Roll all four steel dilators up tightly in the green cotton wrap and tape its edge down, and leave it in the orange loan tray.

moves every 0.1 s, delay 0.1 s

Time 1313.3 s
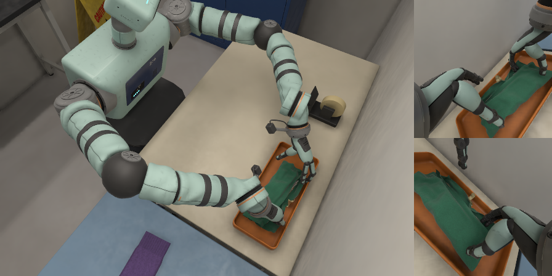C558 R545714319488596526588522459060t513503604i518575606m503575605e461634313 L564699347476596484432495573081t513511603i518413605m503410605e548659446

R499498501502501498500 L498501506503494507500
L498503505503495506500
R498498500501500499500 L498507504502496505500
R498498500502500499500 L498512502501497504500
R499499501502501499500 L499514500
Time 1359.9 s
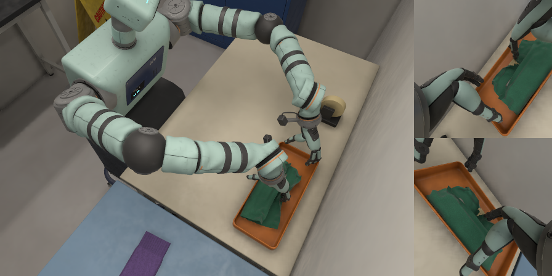C558 R546706335467593518585537463081t510476597i518594602m504597604e471630324 L571698361475596508432476569075t513504605i518417605m503417605e548653446

R497496501501500502500
R497496501501500503500
R496496502502500503500
R496496502502500503500
R496496502501500503500
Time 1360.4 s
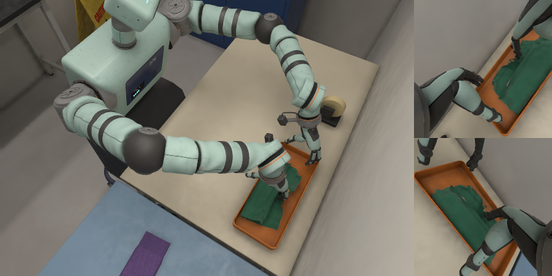C558 R544704336462590520583543465081t510476597i518594602m504597604e471630324 L571698361475596508432476569075t513504605i518417605m503417605e548653446

R497496502501500502500
R498497501
hold
hold
hold
R494491496500499498500 L499498498498502498500t500495500i500507501m500505500
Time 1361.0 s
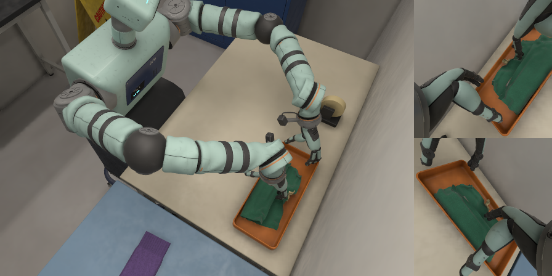C558 R544704336460589521582545465081t510476597i518594602m504597604e471631324 L571698361475596508432476569075t513504605i518417605m503417605e548653446

R489485489500498495500 L499497495495503497500t500490500i500513501m500511500
R486486479500497493500 L499497493494503497500t500489500i500513500m500512500
R484491471501497492500 L499497493494503497500t500490500i500510500m500512500
R483495466501497492500e475504477 L499498492494504497500t500490500i500510500m500512500
R484496466501497493500e475505480 L499498492494504497500t500490500i500512500m500512500
